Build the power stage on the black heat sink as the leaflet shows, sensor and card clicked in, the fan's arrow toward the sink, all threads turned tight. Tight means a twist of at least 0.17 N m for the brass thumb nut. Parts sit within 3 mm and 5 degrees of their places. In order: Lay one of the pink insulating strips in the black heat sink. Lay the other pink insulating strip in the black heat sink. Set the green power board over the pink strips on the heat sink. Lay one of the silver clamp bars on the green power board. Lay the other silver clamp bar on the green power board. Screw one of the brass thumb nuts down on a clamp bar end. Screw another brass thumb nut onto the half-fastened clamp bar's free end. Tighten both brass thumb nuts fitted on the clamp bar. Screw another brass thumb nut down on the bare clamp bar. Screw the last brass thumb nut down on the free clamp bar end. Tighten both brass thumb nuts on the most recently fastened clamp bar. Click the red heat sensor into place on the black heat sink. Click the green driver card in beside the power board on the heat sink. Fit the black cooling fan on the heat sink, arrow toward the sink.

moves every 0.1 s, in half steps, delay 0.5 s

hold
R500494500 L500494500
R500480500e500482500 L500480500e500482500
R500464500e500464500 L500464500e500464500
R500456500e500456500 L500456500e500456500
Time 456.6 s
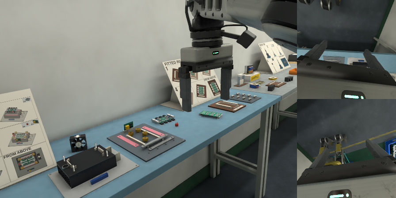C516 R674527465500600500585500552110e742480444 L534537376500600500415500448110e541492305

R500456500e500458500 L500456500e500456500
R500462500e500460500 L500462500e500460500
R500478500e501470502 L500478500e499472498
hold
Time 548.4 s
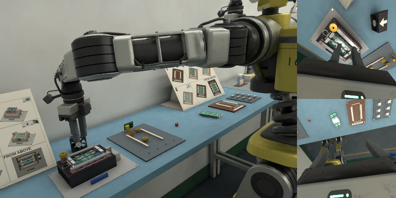C516 R601515519500600500575500566110e672467510 L445576427500600500520500598031e477505364

L598506565500448498500e489496566
L591518563501450498500
L581532555500452498500
L559546539500462500500
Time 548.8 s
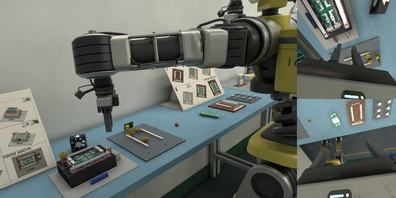C516 R601515519500600500575500566110e672467510 L467576442500600500480499598031e474505372

L537554524502472500500
L517550510502484500500
L505540503
L500522500
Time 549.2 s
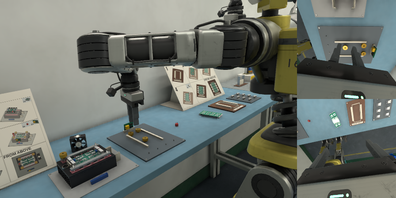C516 R601515519500600500575500566110e672468510 L485578454500600500449500586031e473505383

hold
hold
hold
hold
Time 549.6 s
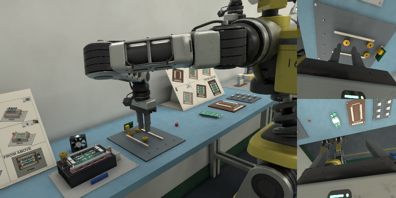C516 R601515519500600500575500566110e672467510 L492590459500600500435500576031e473511394

hold
hold
L499500502
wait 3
L501518498
L501534498
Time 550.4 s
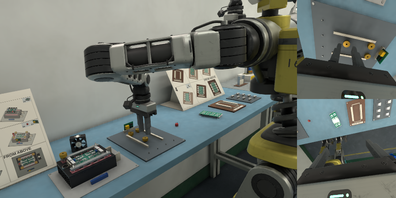C516 R601515519500600500575500566110e672468510 L492591459500600501435499576031e473511394

L500532500
L500522500
L500514500
L500510500
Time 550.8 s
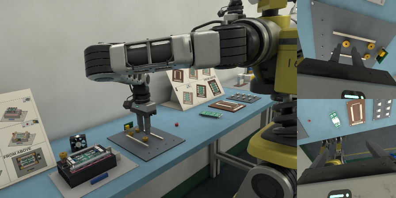C516 R601515519500600500575500566110e672467510 L492592459500600501435499576031e473512394

hold
hold
hold
L500500500500500498480
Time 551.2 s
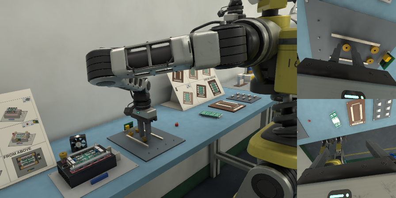C516 R601515519500600500575500566110e672468510 L492598459500600501435499576031e473514395

hold
L500500500500500500500
hold
L500486498
L498460499e497472495
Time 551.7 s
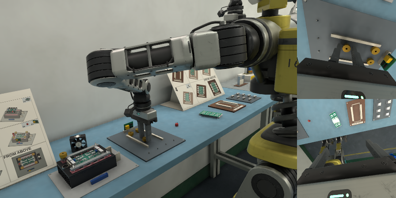C516 R601515519500600500575500566110e672467510 L492598459500600501435500576031e473515395

L493442498500480500500e497468486
L486438493500446500500e498476474
Re500500502 L476446487500418500500e497480472
L471458482498400500500e498486467
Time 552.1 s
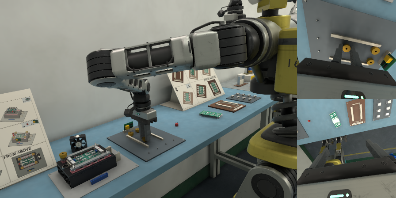C516 R601515519500600500575500566110e672468510 L492598459500600500435500576022e473515395

L466466479500390500500e500492465
L460474479500388500500e500488467
L457482475500388498500e501492469
L457488473500388500500e503496468
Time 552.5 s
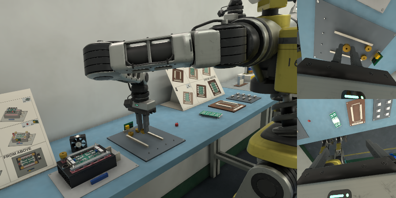C516 R601515519500600500575500566110e672467510 L489586458500600501417500555022e473508390

L455492474500388500500e503500470
L455496474500388500500e504500472
L455500474500388500500e504500474
L455500474500388500500e503500479
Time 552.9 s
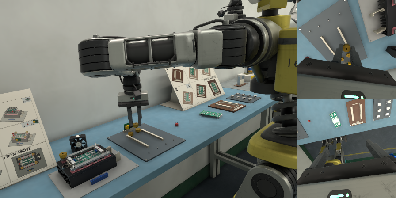C516 R601515519500600500575500566110e672468510 L482579453500600500403500476022e473506383

L455500474500388500500
L454500472500388500500
L454502472500388500500
L455502474500388500500
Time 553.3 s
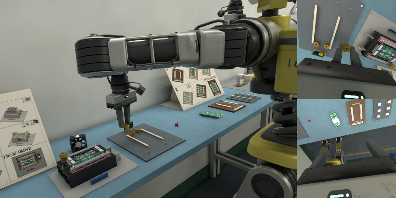C516 R601515519500600500575500566110e672468510 L472578447500600500454500411022e474506376

L455504476498388500500e502498489
L455508474499388502500e502494491
L459512477500394502500
L469518483500404500500
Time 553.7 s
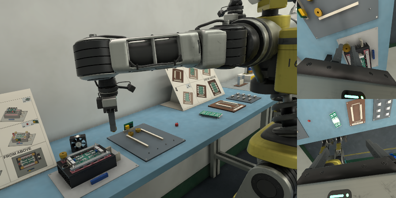C516 R601515519500600500575500566110e672468510 L461578441500600500538500407022e475507371

L483518490500432500500
L493508496500468502500
L498502499
hold
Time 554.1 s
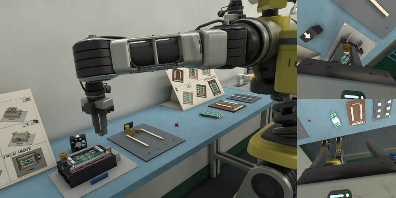C516 R601515519500600500575500566110e672467510 L451579435500600499595500467022e475507370

hold
L500502500
L500506500
L500508500500500498500
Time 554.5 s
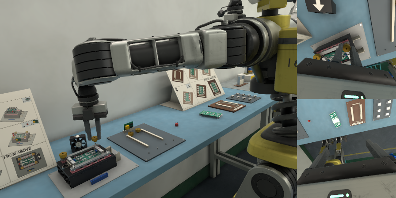C516 R601515519500600500575500566110e672468510 L448582433500600500600500509022e475508369

L500510500
L500512500
L500510500500508500500
L500506500500550500500
L500504500500594500500e499494502
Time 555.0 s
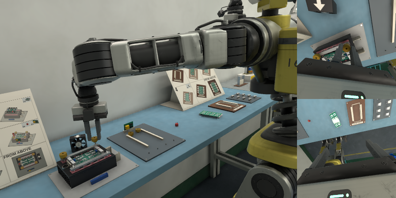C516 R601515519500600500575500566110e672468510 L448583433500600500600500508022e475509370

L500504500500616500500
L500504502500620500500
L500504500500620500500
L500504500500620500500
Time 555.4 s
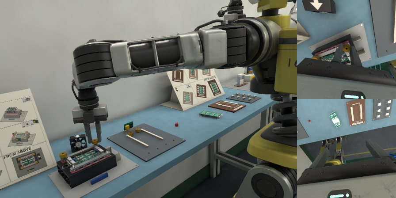C516 R601515519500600500575500566110e672467510 L448585433500600499600500501022e475509370

L500504500500618498500e500498500
L500504500500618498500
L500504500500620500500
L500504500500620500500
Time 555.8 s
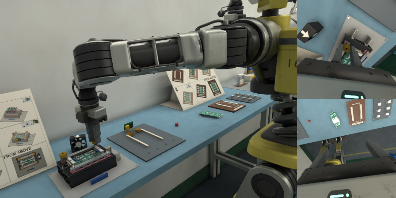C516 R601515519500600500575500566110e672468510 L448585433500600499574500433022e475509370

L500504500500620500500e499498502
L500504500500620500500
L500504500500618500500
L500504500500618498500
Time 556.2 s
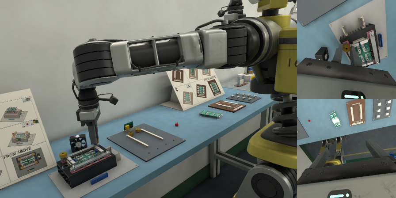C516 R601515519500600500575500566110e672467510 L448585434499600500483500401022e475509370

L500504500500620500500e499496502
L500504500500620500500
L500504500500620500500
L500504500500620500500
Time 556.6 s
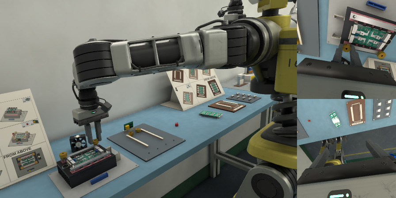C516 R601515519500600500575500566110e672468510 L448585434499600500412500452022e475509370

L500504500500618500500
L500504500500618500500e500496500
L500504500500620500500
L500504500500620500500
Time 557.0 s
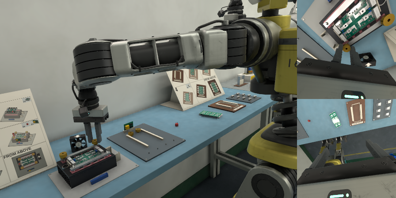C516 R601515519500600500575500566110e672468510 L448585434500600500408500539022e475509370

L500504500500620500500
L500504500500620500500e499496502
L500504500500620500500
L498504500500610500500
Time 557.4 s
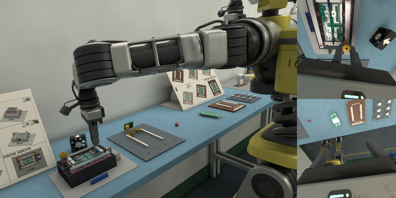C516 R601515519500600500575500566110e672467510 L448585434500600500473500596022e475509370

L500504500500570500500
hold
hold
hold
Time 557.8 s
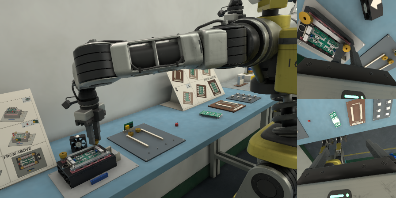C516 R601515519500600500575500566110e672468510 L448585433500600500558500581022e475509370

L500504502500452500510
L500504502500402500508e500498500
L500502500500382500500
L500498500500382500500
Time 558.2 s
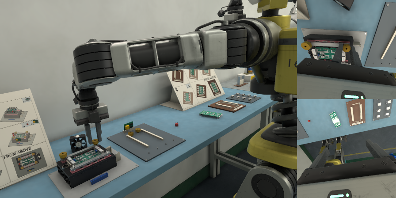C516 R601515519500600500575500566110e672468510 L448585433500600500586500551022e475509370

L500500500500382500500e500500500
L500500500500382500500
L500500500500382500500
L500500498500382500500e500494498
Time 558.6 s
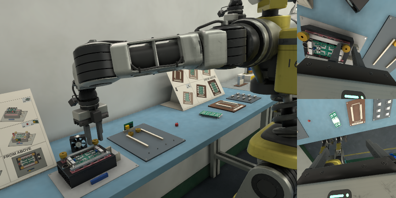C516 R601515519500600500575500566110e672468510 L448586434500600500554500584030e475509370

L500500500500382500500
L500500502500382500500
L500502500500382500500
L498500500500382500500
